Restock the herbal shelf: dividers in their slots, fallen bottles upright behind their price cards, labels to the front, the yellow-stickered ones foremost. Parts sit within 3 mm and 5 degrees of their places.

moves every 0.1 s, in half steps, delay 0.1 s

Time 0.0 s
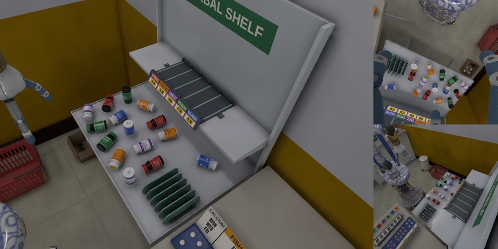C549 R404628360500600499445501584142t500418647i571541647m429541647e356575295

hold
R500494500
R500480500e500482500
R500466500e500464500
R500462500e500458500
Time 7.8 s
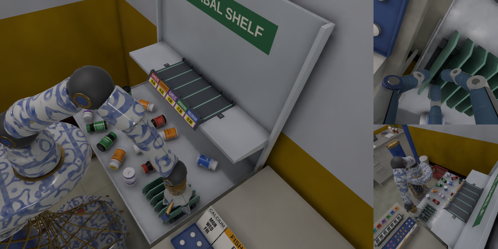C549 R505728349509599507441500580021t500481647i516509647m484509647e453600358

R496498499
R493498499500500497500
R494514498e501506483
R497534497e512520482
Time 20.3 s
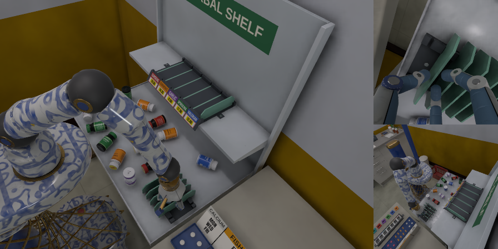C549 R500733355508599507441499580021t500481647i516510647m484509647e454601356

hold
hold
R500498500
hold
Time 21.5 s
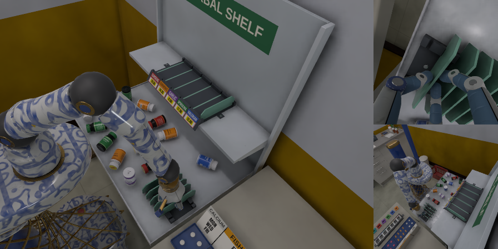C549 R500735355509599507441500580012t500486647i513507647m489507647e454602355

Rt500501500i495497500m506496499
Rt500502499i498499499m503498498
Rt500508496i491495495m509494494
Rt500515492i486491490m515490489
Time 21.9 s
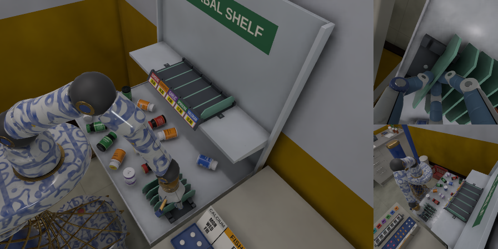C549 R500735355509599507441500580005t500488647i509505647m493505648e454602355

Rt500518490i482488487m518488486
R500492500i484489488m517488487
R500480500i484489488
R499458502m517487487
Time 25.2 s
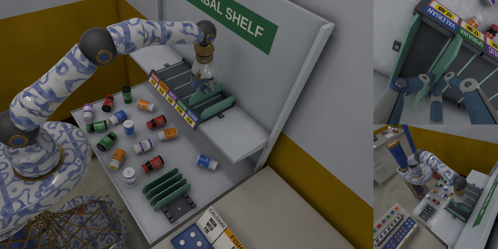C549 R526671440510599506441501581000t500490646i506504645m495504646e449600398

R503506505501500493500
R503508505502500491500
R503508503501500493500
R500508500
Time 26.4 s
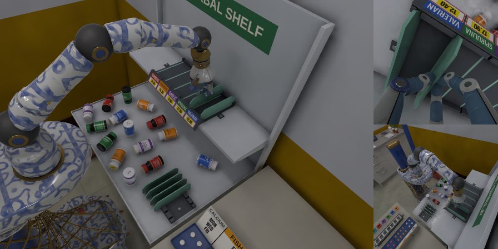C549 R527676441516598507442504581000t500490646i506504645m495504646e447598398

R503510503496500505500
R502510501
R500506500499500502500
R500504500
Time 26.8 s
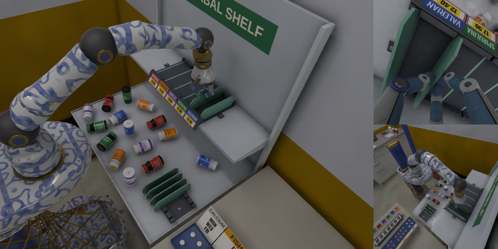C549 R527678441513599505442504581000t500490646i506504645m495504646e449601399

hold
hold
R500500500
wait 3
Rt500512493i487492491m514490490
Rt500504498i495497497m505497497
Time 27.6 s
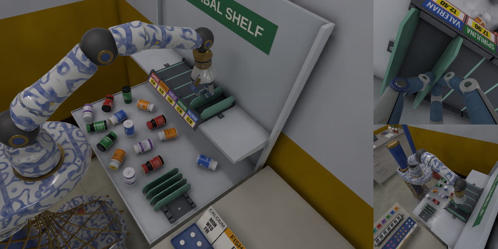C549 R527678441513599505442504581000t500490646i506504645m495504646e449601400

Rt500499500i501500500m499500500
Rt500499500i502501500m498501500
Rt500499500i502501500m498501500
Rt500498500
Rt500495499i505502500m494503500
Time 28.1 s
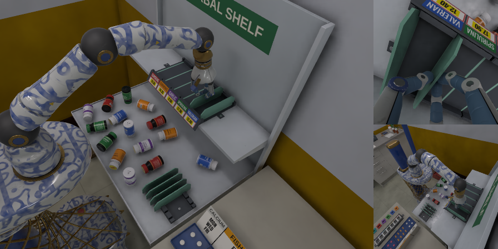C549 R527678441513599505441504581006t500487647i508506646m493506646e449601400

Rt500493499i507503500m492504500
Rt500496500i506503501
Rm496501501
Rm498500501
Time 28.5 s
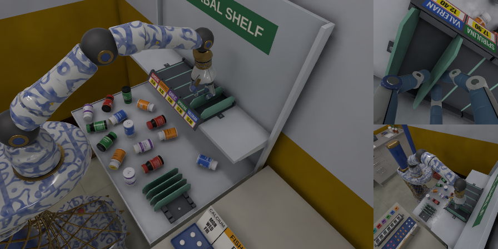C549 R527678441513599505441504581019t500481646i515509646m486509646e449601400

hold
Ri501500500
hold
hold
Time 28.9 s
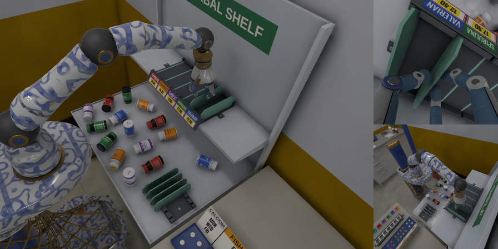C549 R527678441513599505441504581021t500481647i516509646m484509647e449601400

hold
hold
hold
hold
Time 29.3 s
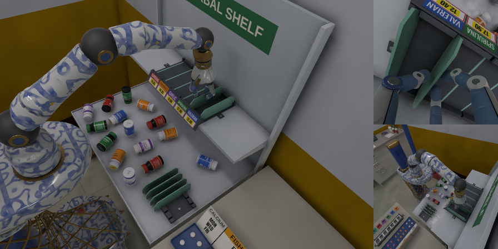C549 R527678441513599505441504581021t500481647i516509646m484509647e449601400

hold
hold
R500488500
R498476499
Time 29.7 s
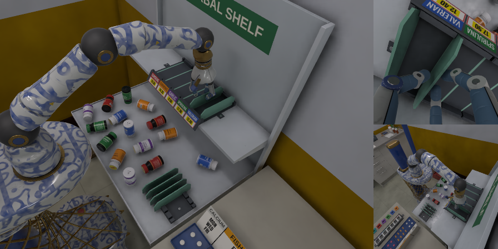C549 R527678441513599505442504581021t500481647i516509646m484509647e449601400

R490470487
R481468469
R464474442
R451490418
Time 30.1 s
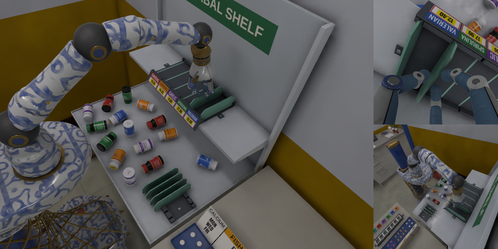C549 R524671437513599505441504581021t500481647i516509646m484509647e446596397

R443508402
R446526396500500503500
R453546397
R462560401
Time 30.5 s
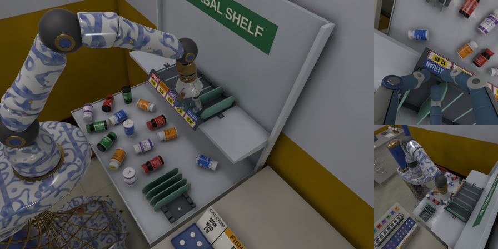C549 R512675415513599506441503581021t500481647i516509646m484509647e435582385

R468568407500500503500
R472576408
R475580410500500503500
R477580411
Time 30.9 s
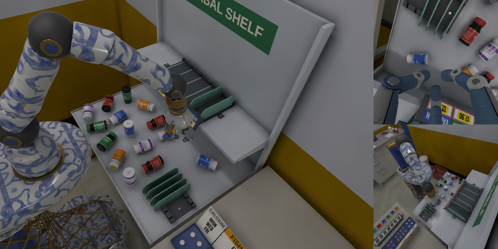C549 R505691394512599506441502581021t500481647i516509646m484509647e433580376

R477582411499500502500
R478582413499500502500
R480584414
R481580420499500502500
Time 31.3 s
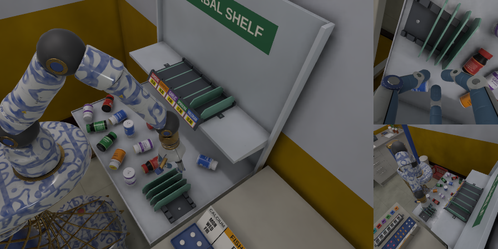C549 R499710375510599507441500581021t500481647i516509646m484509647e439584367

R483572432
R488560449500500500500
R493546471
R498530490
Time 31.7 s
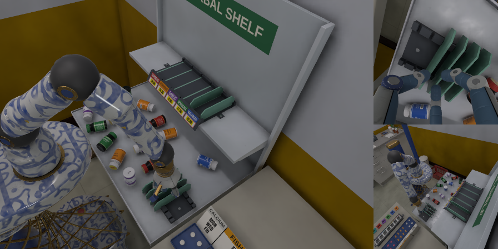C549 R495725361509599507441500581021t500481647i516509646m484509647e447592357

R500514500
hold
hold
R497500503
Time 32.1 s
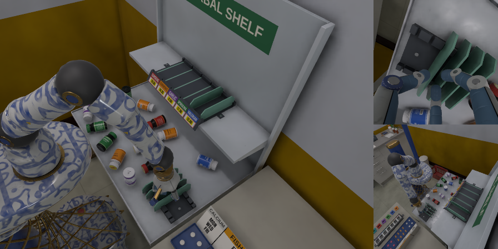C549 R495728361509599507441500581021t500481647i516509646m484509647e449595356

R497504503
R499518504
R500534503
R500532500
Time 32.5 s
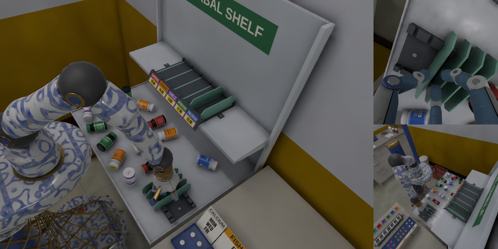C549 R495731362509599507441500581021t500481647i516509646m484509647e450596356

R498522499
R498512499
R500504500
hold
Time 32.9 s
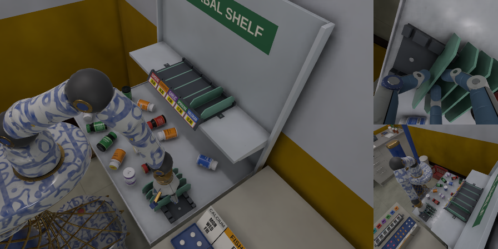C549 R495735362509599507441500581021t500481647i516509646m484509647e453600356

hold
Rt500505500i496498500m505497500
hold
Rt500505500i496498500m505497500
Rt500505500i496498500m505497499
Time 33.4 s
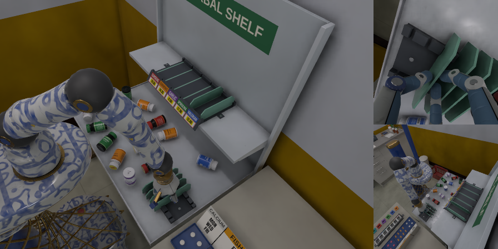C549 R495735362509599507441500581013t500486647i513507646m488507647e453600356

Rt500505500i496498500m505497499
Rt500501500i496498500m505497500
Ri495497500m505497500
Rt500503499i499499499m502498499
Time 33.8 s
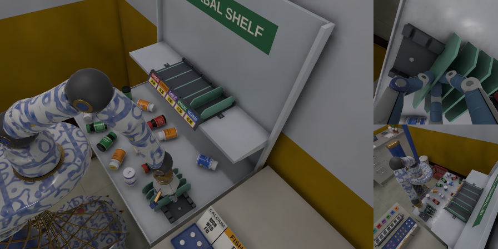C549 R495735362509599507441500581006t500488648i509506647m492505648e453600356

Rt500510495i493496495m507495494
Rt500516492i486492490m514490489
Rt500518490i482488487m518487486
hold
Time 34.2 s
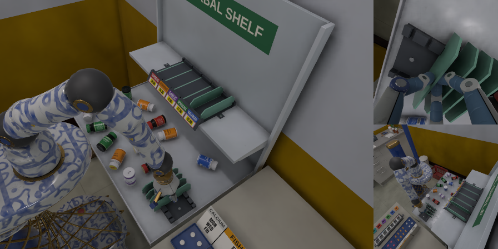C549 R495735362509599507441500581001t500490646i507505645m494505646e453600356

R500492500i484489489
R499480502
R499456502i485489489
R499426502e459450515
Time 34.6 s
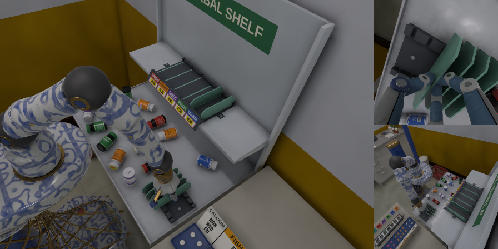C549 R495732362509599507441500581001t500490646i506505645m495505646e452598356

R494400513502498501500i483489488m518488487e441436522
R489388532502496501500e428432521
R484388551503494500500e422436526
R476394571504490498500
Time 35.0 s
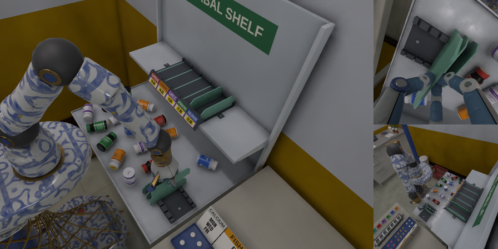C549 R493710366510599507440500580000t500490646i506504645m495505646e440585360

R471400582505488497500
R470406587507490498500
R474410592507490498500
R480416594506490499500
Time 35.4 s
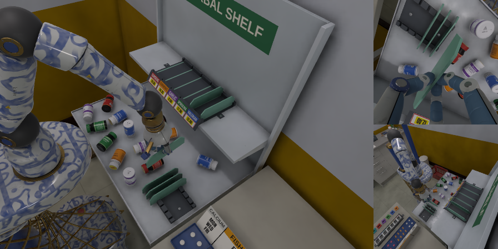C549 R488688385512599512434499575000t500490646i506504645m495505646e421573367

R486420602504492501500
R498430610
R516444614502500501500
R534460616500504500500
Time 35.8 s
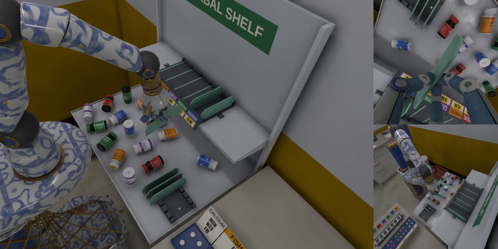C549 R487671408512598514431498572000t500490646i506504645m495504646e412570373

R549474617499506502500
R560486613497508503500
R569496611495512503500
R574504605496512502500
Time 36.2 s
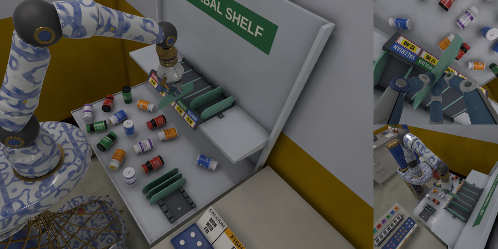C549 R499666433510599511435499576000t500490646i506504645m495504646e425576382

R570508594497510500500
R561512573497508500500
R546518551497506500500
R530520527
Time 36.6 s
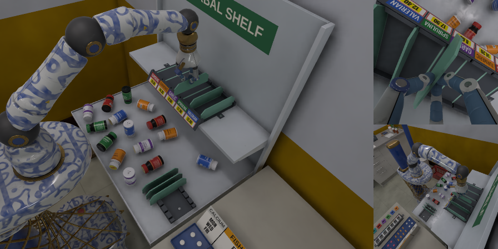C549 R513669452509599506441501580000t500490646i506504645m495504646e442593397

R515516513
hold
hold
R500498500501500498500
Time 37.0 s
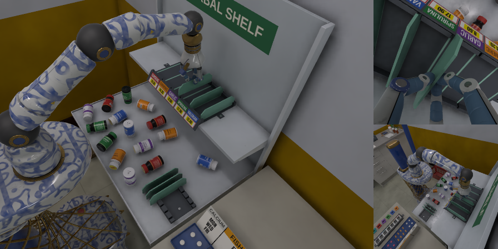C549 R516671454509599506441501581000t500490646i506504645m495504646e446599401

hold
hold
R501502498501500498500
R504504501502500494500
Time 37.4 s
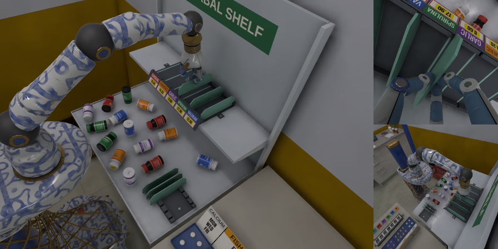C549 R516671454510599506441501581000t500490646i506504645m495504646e446599401

R506504502504500493500
R504506501502502494500
R503508500
R500508500503500497500
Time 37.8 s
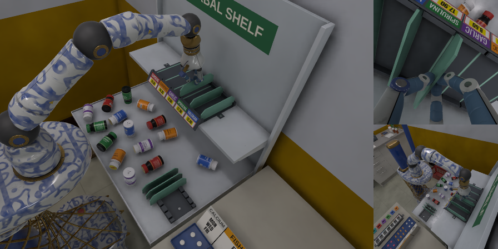C549 R517673455514599508442502581000t500490646i506504645m495504646e445597400

R498508499
R497506497
R497506497
R498506499
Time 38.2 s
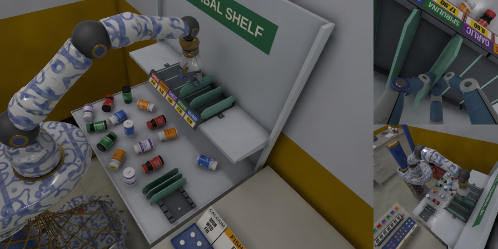C549 R517675455515598509442502581000t500490646i506504645m495504646e444596400

R498506499499500502500
R500508500497500503500
R503510503497500503500
R504510501497500503500
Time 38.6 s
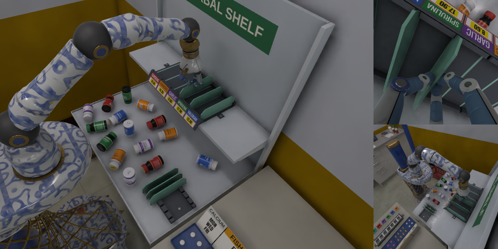C549 R517676455514599508442502581000t500490646i506504645m495504646e445597400

R502508501497500503500
R502506501
hold
hold
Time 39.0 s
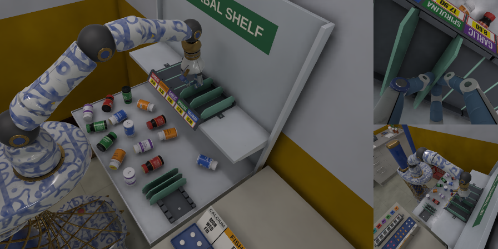C549 R517678455512599506442502581000t500490646i506504645m495504646e447600402

Rt500514493i486492491m514490490
Rt500505498i495497497m506496497
Rt500499500i501500500m499500500
R500502500i501500500m499501500
Rt500499499i501501499m499501499
